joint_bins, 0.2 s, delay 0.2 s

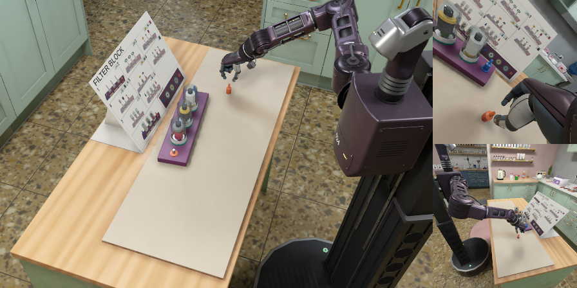R joints 81 108 -108 106 -124 34 -134, 310 -549 81, 0 0 -100, 89 -46 0, 11, tips 13 22 105, 13 56 105, 6 36 62, -8 34 55, -18 33 50. Torso joints 685. Base. Camera 562 749 1168, -11 -67 -74, -99 13 4

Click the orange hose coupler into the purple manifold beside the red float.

129 126 121 126 121 123 135 35 128 128 128 128 128 128 128 128 128 128 128 128 128 128 128 128 128 128 128
